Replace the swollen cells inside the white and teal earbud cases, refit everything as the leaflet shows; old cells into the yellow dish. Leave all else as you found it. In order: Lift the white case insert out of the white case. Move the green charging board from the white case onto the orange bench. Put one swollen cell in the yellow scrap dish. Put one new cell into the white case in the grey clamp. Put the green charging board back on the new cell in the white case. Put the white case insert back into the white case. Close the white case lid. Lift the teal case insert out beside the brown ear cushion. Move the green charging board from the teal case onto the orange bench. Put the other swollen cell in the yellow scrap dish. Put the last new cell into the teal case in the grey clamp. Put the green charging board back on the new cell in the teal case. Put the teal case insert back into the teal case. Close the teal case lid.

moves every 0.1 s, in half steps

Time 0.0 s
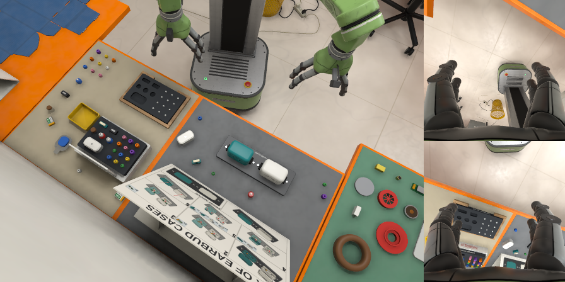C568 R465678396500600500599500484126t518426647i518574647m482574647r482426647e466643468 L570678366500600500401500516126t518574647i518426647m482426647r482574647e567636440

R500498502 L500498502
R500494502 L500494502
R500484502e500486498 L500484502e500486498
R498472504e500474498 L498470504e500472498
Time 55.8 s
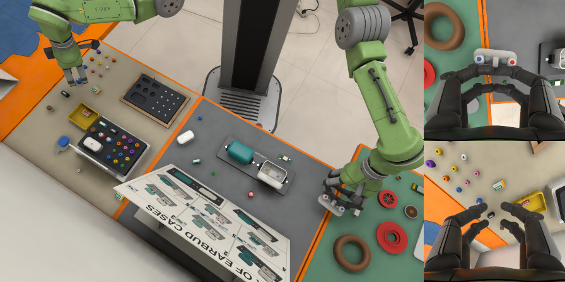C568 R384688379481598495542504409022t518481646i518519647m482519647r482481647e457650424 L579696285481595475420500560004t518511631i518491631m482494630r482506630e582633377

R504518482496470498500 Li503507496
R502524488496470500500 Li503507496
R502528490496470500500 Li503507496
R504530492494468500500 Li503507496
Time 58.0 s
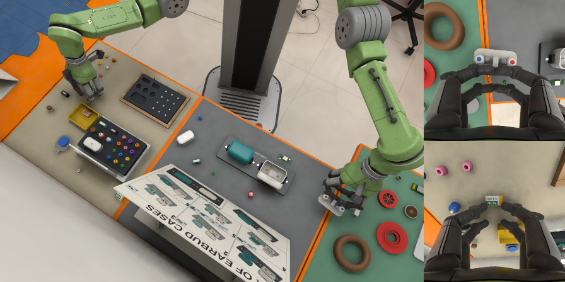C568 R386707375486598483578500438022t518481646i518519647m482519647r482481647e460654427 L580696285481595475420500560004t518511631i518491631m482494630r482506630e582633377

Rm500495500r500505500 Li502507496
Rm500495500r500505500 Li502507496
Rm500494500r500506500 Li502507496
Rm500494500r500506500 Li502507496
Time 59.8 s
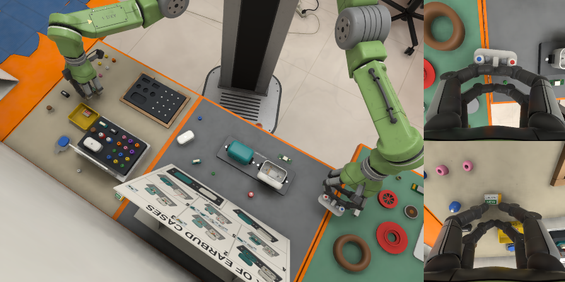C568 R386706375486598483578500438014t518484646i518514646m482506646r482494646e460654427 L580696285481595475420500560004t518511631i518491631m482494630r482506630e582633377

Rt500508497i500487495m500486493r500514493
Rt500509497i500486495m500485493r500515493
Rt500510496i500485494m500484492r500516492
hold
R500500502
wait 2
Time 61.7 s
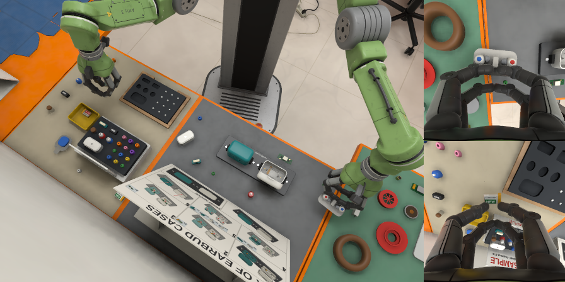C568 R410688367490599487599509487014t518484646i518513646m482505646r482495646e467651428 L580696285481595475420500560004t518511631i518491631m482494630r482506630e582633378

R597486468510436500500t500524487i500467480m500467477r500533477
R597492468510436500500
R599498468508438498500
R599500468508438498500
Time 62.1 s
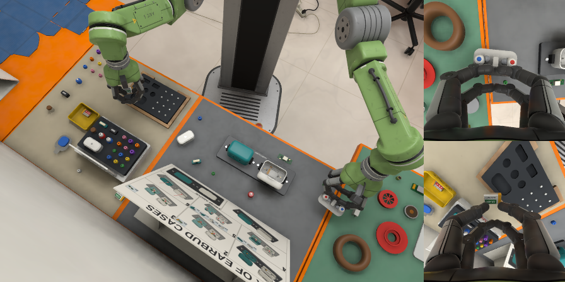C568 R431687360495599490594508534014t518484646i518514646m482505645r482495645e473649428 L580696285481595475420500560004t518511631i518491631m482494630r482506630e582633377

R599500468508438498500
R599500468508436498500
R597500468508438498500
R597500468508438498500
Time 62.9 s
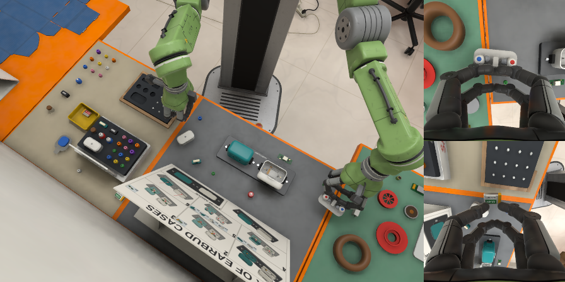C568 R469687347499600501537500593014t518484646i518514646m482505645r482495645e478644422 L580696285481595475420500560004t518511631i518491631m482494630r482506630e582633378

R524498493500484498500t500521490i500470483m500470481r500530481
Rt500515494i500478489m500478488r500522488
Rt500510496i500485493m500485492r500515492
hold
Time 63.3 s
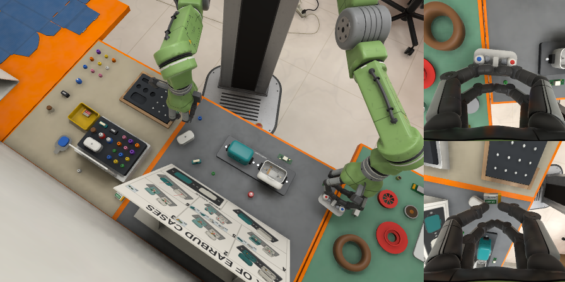C568 R472687347500600500533500595014t518484646i518514646m482505646r482495646e479644421 L580696285481595475420500560004t518511631i518491631m482494630r482506630e582633378

hold
Rr500516492
R498498500
hold
hold
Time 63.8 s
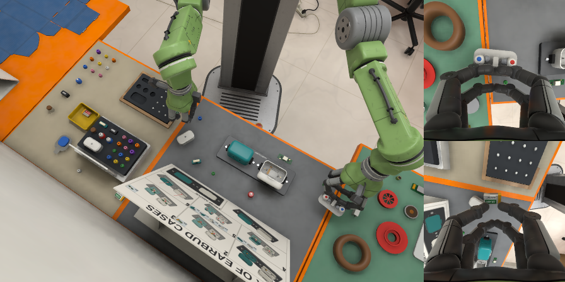C568 R471687346500600500533500594014t518484646i518514646m482505646r482495646e479644421 L580696285481595475420500560004t518511631i518491631m482494630r482506630e582633378

hold
B504502503
Li499507496 B513507513
Li499507496 B524513524
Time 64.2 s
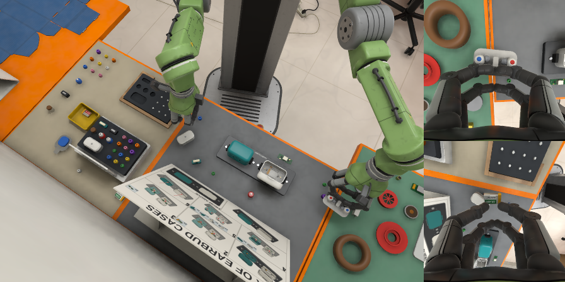C568 R474686342500600499530500595014t518484646i518514646m482505646r482495646e480644417 L584695284482595474418500558004t518511631i518491631m482494630r482506630e584633376

Li499507496 B531516530
Li499507496 B530515528
Li499507496 B521510519
Li498507496
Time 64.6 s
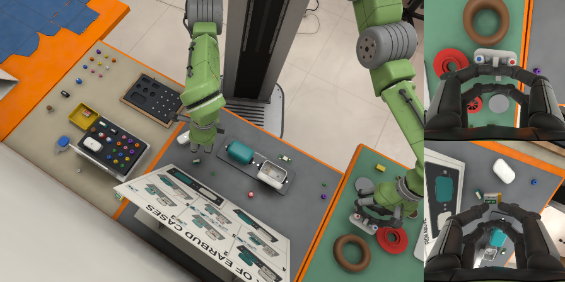C568 R487688323499600501524499597014t518484646i518514646m482505646r482495646e486644400 L601698273483595475415499552004t518511631i518491631m482494630r482506630e593633367

Li498507496
Li498507496
Li498507496
Li498507496
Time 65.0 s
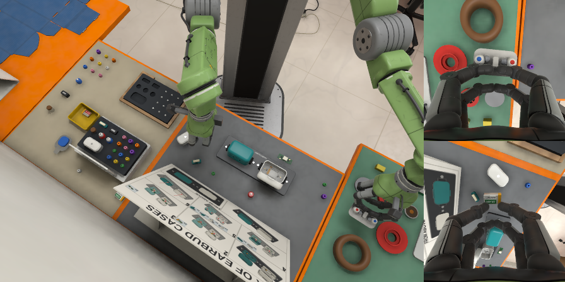C568 R485686328500600500524500597014t518484646i518514646m482505646r482495646e486644401 L599695277484595473415500552004t518511631i518491631m482494630r482506630e593633368

Li498507496
Li498507496
Li498507496
Li498507496
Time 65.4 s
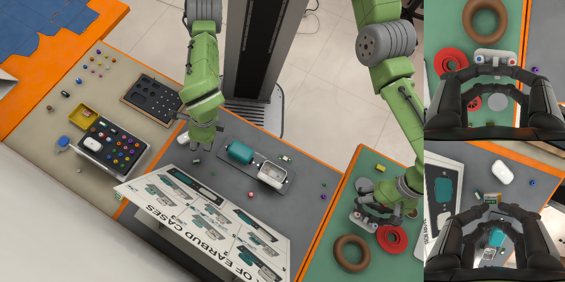C568 R486687325500600501524500597014t518484646i518514646m482505646r482495646e486644400 L600697274483595474415499552004t518511631i518491631m482494630r482506630e593633367

Li498507496
Li498507496
Li498507496
Li498507496
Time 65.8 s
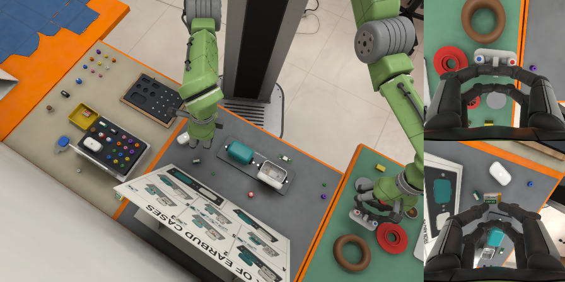C568 R486687326500600500524500597014t518484646i518514646m482505646r482495646e486644401 L599696276484595474415500552004t518511631i518491631m482494630r482506630e593633367

R500500498 Lt501496498i498507496
Li498507496
Li498507496
Li498507496
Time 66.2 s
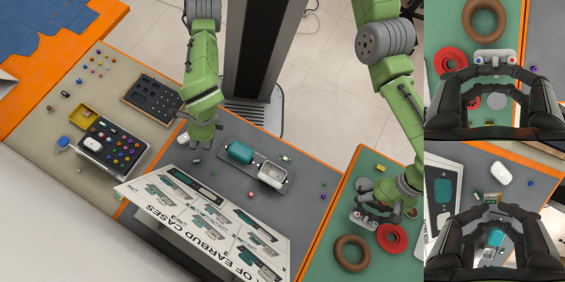C568 R486687326500600500524500597014t518484646i518514646m482505646r482495646e486644401 L599696275484595474415500552004t519511631i518491631m482494630r482506630e593633367

Li498507496
Li498507496
Li498507496
R506498500500496500500 Li498507496
R520494498500488500500 Li498507496
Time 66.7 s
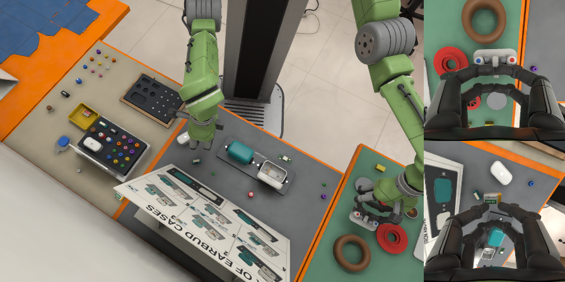C568 R486687326500600500523500597014t518484646i518514646m482505646r482495646e486644400 L599696275484595474415500552004t519511631i518491631m482494630r482506630e593633367

R540490493502478498500 Li498507496
R566486488504466496500 Li498507496
R586484484504456496500 Li498507496
R596484480504450494500t500511495i500484492m500483491r500517491 Li498507496
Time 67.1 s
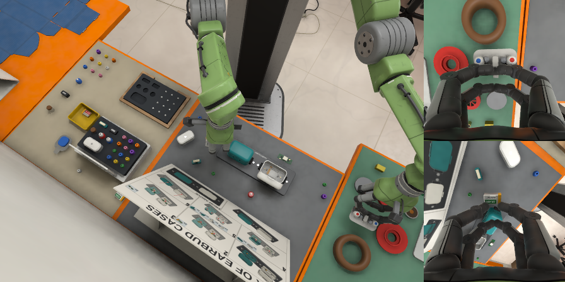C568 R499684323501600503499497600014t518484646i518514646m482505646r482495646e489641395 L599696275484595474415500552004t519511631i518491631m482494630r482506630e593633367

R598490480504446492500t500514494i500480490m500479489r500521489 Li498507496
R598494480502446492500t500516493i500476488m500476486r500524486 Li498507496
R598496482502448492500t500519491i500473485m500473483r500527483 Li498507496
R598498482502448490500t500521489i500470483m500470480r500530480 Li498507496
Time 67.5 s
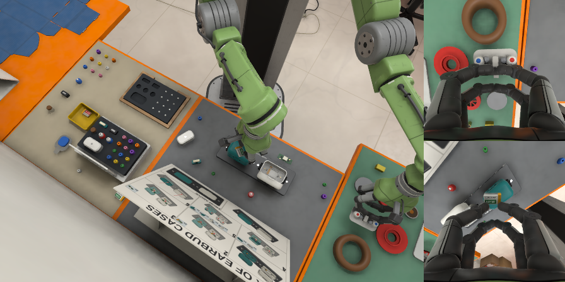C568 R521683318504600507460495592014t518484646i518514646m482505646r482495646e496637386 L599696275484595474415500552004t519511631i518491631m482494630r482506630e593633367

R596500482502448490500t500524487i500467480m500467477r500533477 Li498507496
R586508482502448490500t500524488 Li498507496
R570520486500450490500 Li498507496
R544536493500458492500 Li498507496
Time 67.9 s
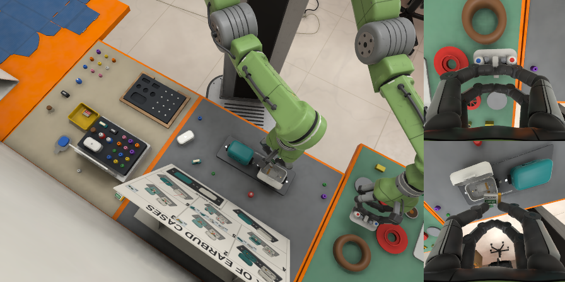C568 R539685314506599512428496570014t518484646i518514646m482505645r482495645e505633377 L599696275484595474415500552004t519511631i518491631m482494630r482506630e593633367

R518544498500466492500 Li498507496
R502544500498474492500 Li498507496
R496534500498482494500 Li498507496
R496518502 Li498507496
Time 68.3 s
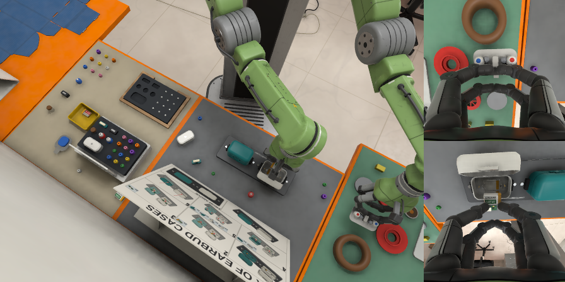C568 R542694314508599513415500553014t518484646i518514646m482505645r482495645e506635376 L599696275484595474415500552004t519511631i518491631m482494630r482506630e593633368

R498504502t500519491i500472485m500473483r500527483 Li498507496
Rt500513495i500481491m500481490r500519490 Li498507496
Rt500510496i500485494m500485493r500515493 Li498507496
R496502500500500498500 Li498507496
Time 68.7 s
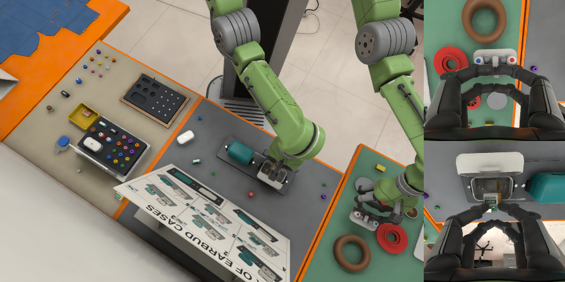C568 R542695313508599513415500553014t518484646i518514646m482505646r482495646e506635376 L599696275484595474415500552004t519511631i518491631m482494630r482506630e593633368

R492510492506498496500m500484492 Li498507496
R490518488508498496500 Li498507496
R492522488506500496500t501511495i500484492m500483491r500517491 Li498507496
R494524494504500496500 Li499507496
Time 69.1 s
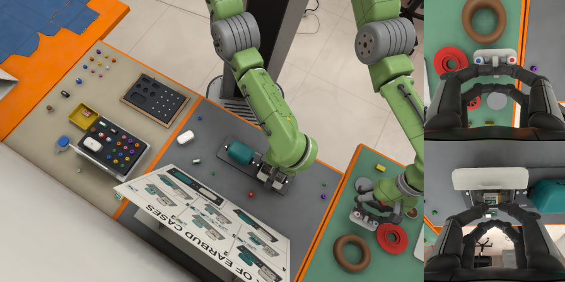C568 R541700311511598518415500552014t518484646i518514646m482505646r482495646e505635372 L599696275484595474415500552004t519511631i518491631m482494630r482506630e593633367

R498520500 Li499507496
R498516502t500510496i500485494m500484492r500516492 Li499507496
R498512504 Li499507496
R498506504 L498498502i499507496
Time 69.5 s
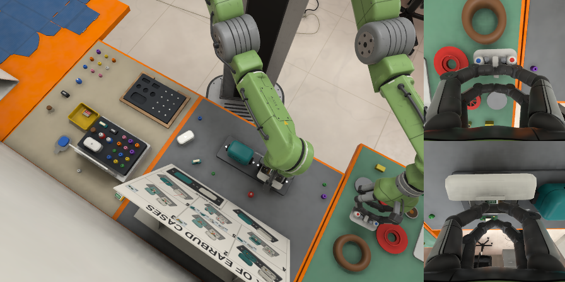C568 R541703311512598519415500552014t519484646i518514646m482505646r482495646e505635371 L599696275484595474415500552004t519511631i518491631m482494630r482506630e593633368

R500506506t500511495i500484492m500483491r500517491 Li499507496
Rt500514494i500480490m500479488r500521488 Li499507496
Rt500516493i500476488m500476486r500524486 Li499507496
Rt500519491i500473485m500473483r500527483 Li499507496
Rt500521489i500470482m500470480r500530480 Li499507496
Rt500523488i500467480m500467477r500533477 Li499507496
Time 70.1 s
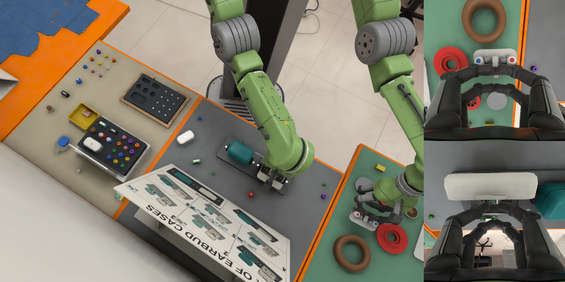C568 R541703311511598518415500552014t519484646i518514646m482505646r482495645e506635371 L599696275484595474415500552004t519511631i518491631m482494630r482506630e593633367

R498498502500500500500 Li499507496
Li499506496
Li499506496
Li499506496
Rm500468478r500532478 Li499506496
Rt500517493i500476488m500479487r500521487 Li499506496
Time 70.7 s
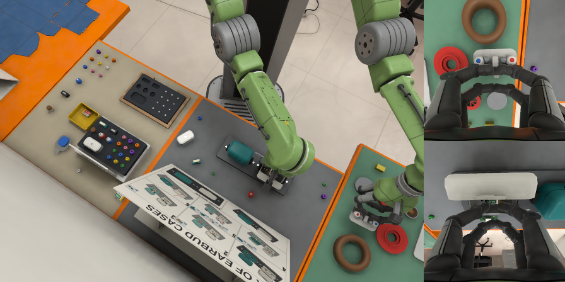C568 R541703311511598518415500552014t518484646i518514646m482505646r482495645e506635371 L599696275484595474415500552004t519511631i518491631m482494630r482506630e593633367

Rt500506498i500492496m500499497r500501497 Li499506497
Rt500499501i500503500m500513501r500487501
Rt500498501i500504501m500514502r500486502
Ri500504501m500511502r500489502
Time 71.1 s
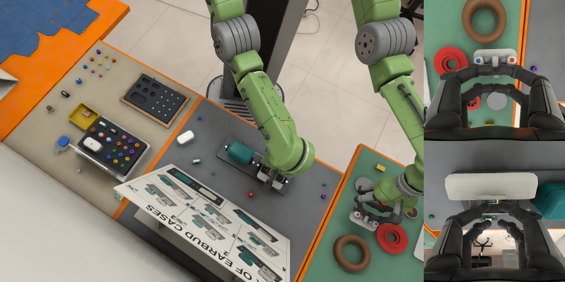C568 R541703311511598518415500552016t518483647i518515646m482516646r482484646e506635371 L599696275484595474415500552004t519511631i518491631m482494630r482506630e593633367

Ri500504501
Ri500504501
hold
R498492504
R500484506m500499500r500501500
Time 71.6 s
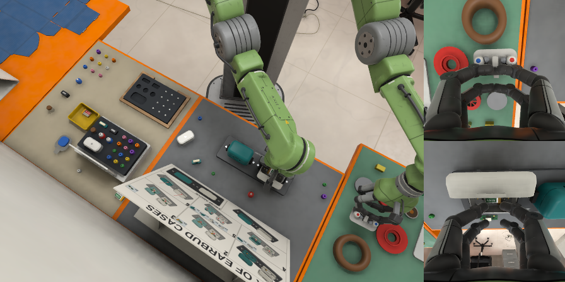C568 R541702311511598518415500552020t518482647i518519647m482518647r482482647e506635371 L599696275484595474415500552004t519511631i518491631m482494630r482506630e593633367

R502474508
R506470516496500500500t500501500i500499500
R521480538490500506500i500497499m500499500r500501500
R533494555484500510500m500499500r500501500
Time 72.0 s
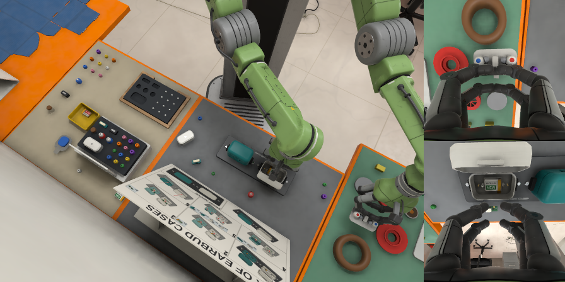C568 R544698316508599513415500552019t518483647i518518647m482517647r482483647e506636376 L599696275484595474415500552004t519511631i518491631m482494630r482506630e593633367

R538502563480502512500
R533506557482502510500
R521514536486500508500
R508520514492500506500
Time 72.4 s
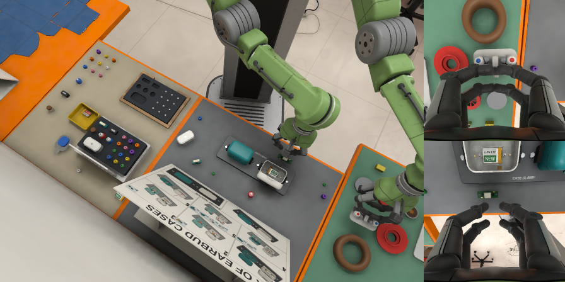C568 R550700325501600501415500553017t518483647i518517646m482517647r482483647e507642389 L599696275484595474415500552004t519511631i518491631m482494630r482506630e593633367

R502514504
hold
hold
hold
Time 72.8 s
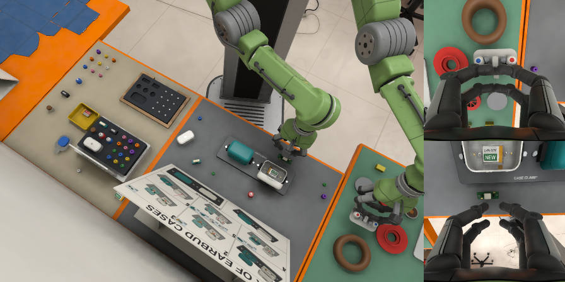C568 R550701325500600501415500553017t518483647i518517646m482517647r482483647e507643389 L599696275484595474415500552004t519511631i518491631m482494630r482506630e593633367

hold
R498498502
hold
hold
R500504496
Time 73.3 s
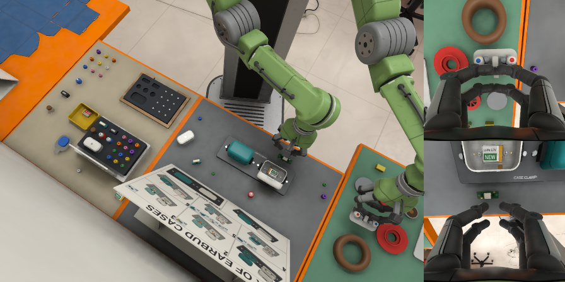C568 R550701325500600501415500553017t518483647i518517646m482517647r482483647e507642389 L599696275484595474415500552004t519511631i518491631m482494630r482506630e593633367

R502514488498498500500
R504520484
R504522488
R502522492
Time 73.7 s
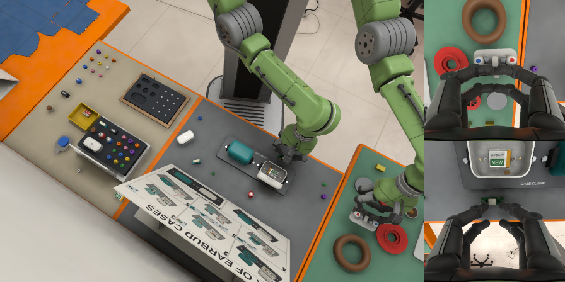C568 R552705322500600500415500552017t518483647i518517646m482517647r482483647e509642387 L599696275484595474415500552004t519511631i518491631m482494630r482506630e593633367

R498520498
R498512502
hold
R498500502
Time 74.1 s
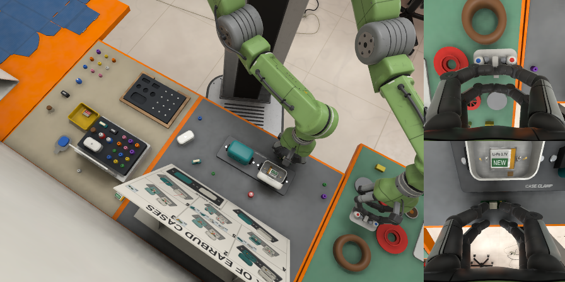C568 R552708322500600500415500552017t518484647i518517646m482517647r482483647e509643386 L599696275484595474415500552004t519511631i518491631m482494630r482506630e593633367

Rt500504500i500497500m500497500r500503500
Rt500505500i500496500m500495500r500505500
Rt500505500i500496500m500495500
Rt500505500i500495500m500495500r500505500
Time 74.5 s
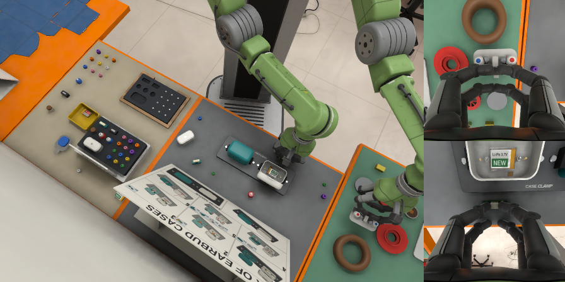C568 R552708322500600500415500552011t518488647i518514647m482512647r482488647e509643386 L599696275484595474415500552004t519511631i518491631m482494630r482506630e593633367

Rt500500499i500501500m500495500r500505500
Ri500501500m500495500r500505500
Rm500495500r500505500
Rt500501500i500499500m500499500r500501500
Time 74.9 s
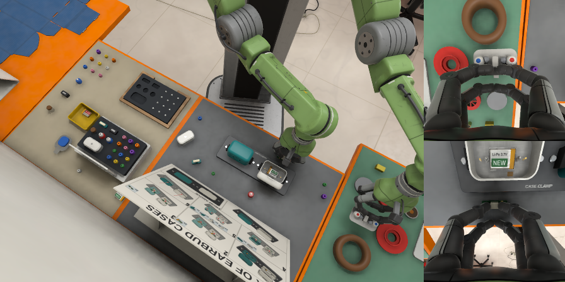C568 R552708322500600500415500552012t518487646i518514646m482508647r482492647e509643386 L599696275484595474415500552004t519511631i518491631m482494630r482506630e593633367

Rt500506498i500491497m500492496r500507496
Rr500507496
Rt500506498i500491497r500507497
hold
R498498502
hold
R500496502
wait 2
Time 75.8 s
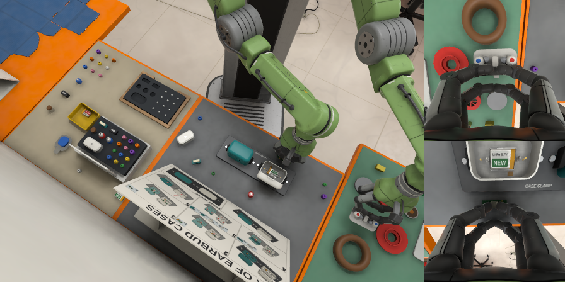C568 R552708322500600500415500552003t518491646i518510645m482506646r482494646e509643386 L599696275484595474415500552004t519511631i518491631m482494630r482506630e593633367

Rt500504499m500493497r500507497
Rt500503499i500494498m500492496r500509496
Rt500503499i500493497m500490496r500510496
Rt500504498i500492496m500489495r500511495
Rt500505498i500490496m500488494r500512494
Rt500506497i500489495m500486493r500513493
Rt500507497i500488495m500485493r500514493
Ri500487494m500484492r500515492
R496498502t500508496i500485493m500483491r500517491
R496490502t500509495i500484492m500482490
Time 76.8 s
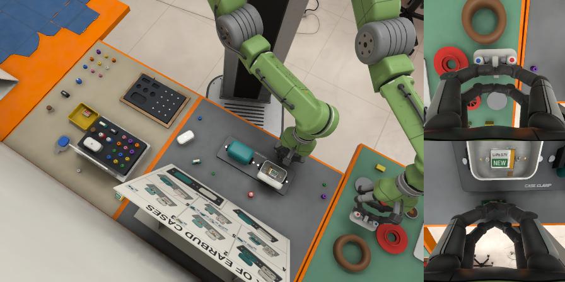C568 R552707322500600500415500552000t518493645i518508645m482505646r482495645e509643386 L599696275484595474415500552004t519511631i518491631m482494630r482506630e593633367

R496476498t500510495i500483492m500481490r500519490
R488454490t500511494i500482491m500480489r500520489
R480440482t500512494i500481490m500479488r500521488
R473448475t500513493i500480489m500477487r500522487
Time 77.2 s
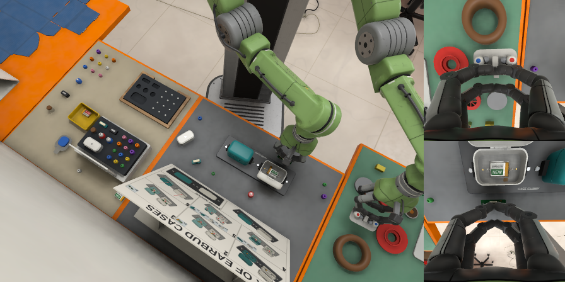C568 R549699319500600500415501552000t518493645i518508645m482505645r482495645e508641385 L599696275484595474415500552004t519511631i518491631m482494630r482506630e593633367

R467466467t500514492i500479488m500476486r500523486
R461492461t500515492i500478487m500475485r500524486
R461514459t500516492i500477487r500525485
R473524473t500517491i500476486m500473484r500526484
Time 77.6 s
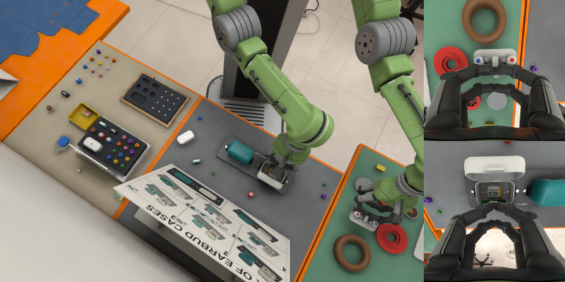C568 R542697311500600500415500552000t518493645i518508645m482505645r482495645e507638380 L599696275484595474415500552004t519511631i518491631m482494630r482506630e593633367

R486524488i500475485m500472483r500527483
R492514498t500518490i500474484m500472482r500528482
hold
hold
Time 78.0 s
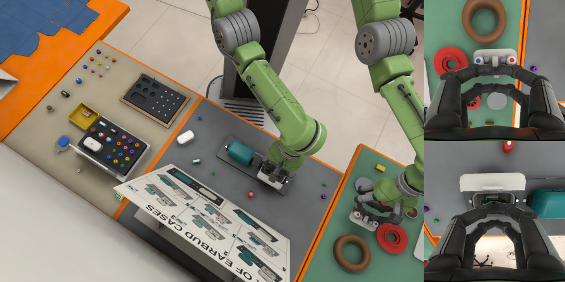C568 R540700309500600500415500552000t518493645i518508645m482505645r482495645e506639379 L599696275484595474415500552004t519511631i518491631m482494630r482506630e593633367

hold
hold
R500504502498502500500
R500508502
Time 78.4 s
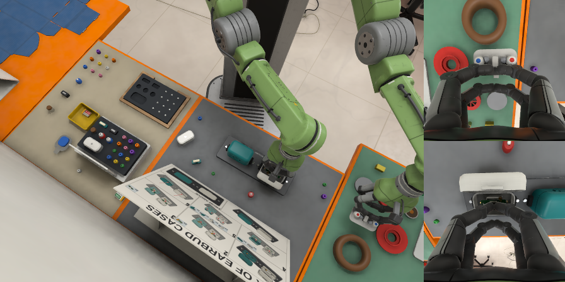C568 R540701309500600499415500553000t518493645i518508645m482505645r482495645e506639379 L599696275484595474415500552004t519511631i518491631m482494630r482506630e593633367

R500508502498502500500
R498506502r500528483
Rt500511494i500481490m500481489r500519489
Rt500500499i500496497m500498497r500503497 Lt500495497i501506497
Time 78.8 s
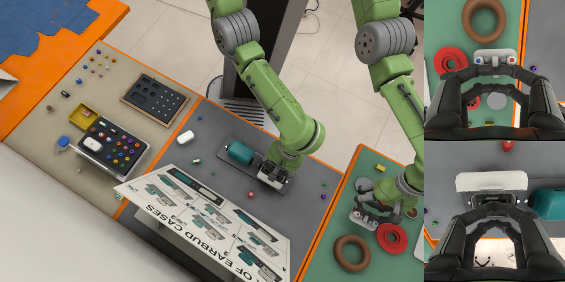C568 R540702309500600499415501553000t518493645i518508645m482505645r482495645e506639379 L599696275484595474415500552004t519511631i518491631m482494630r482506630e593633367

Rt500492501i500507501m500510501r500490501 Li501506497
Rt500490502i500510502m500511502r500489502 Li501506497
Ri500510502m500509502 Li501507497
Ri500505501m500505501r500495501 Li501507497
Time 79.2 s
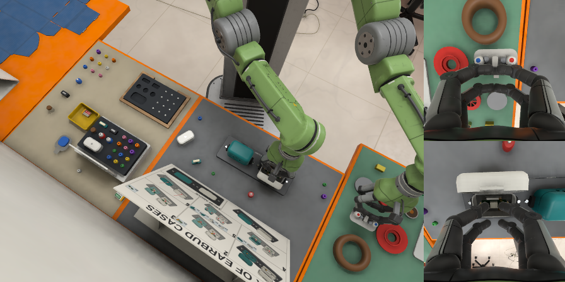C568 R540702309500600499415501553017t518483647i518516646m482515647r482485647e506639379 L599696275484595474415500552004t519510631i518490632m482494630r482506630e593633367

Rt500499500i500501500 Li501507496
R498500502 Li501507496
R500502502502500500500t500501500 Li502507496
R500504502502498500500 Li502507496
